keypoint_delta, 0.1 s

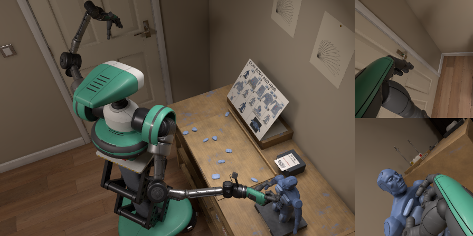R 337 1362 759, 93 6 37, 37 -20 -91, 28, tips 16 17 107, 16 77 107, 7 43 70, -10 41 62, -22 40 55. L -436 1004 1579, 0 100 0, -47 0 -88, 96, tips 15 12 123, 21 -106 124, 4 -106 125, -13 -107 122, -28 -104 102. Base. Camera 1633, -6 74 67, 100 9 0

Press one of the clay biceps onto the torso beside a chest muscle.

R490495497486504516491507528t500502500i500498501m499500504r500499503l501500503 L500500500 B500500500
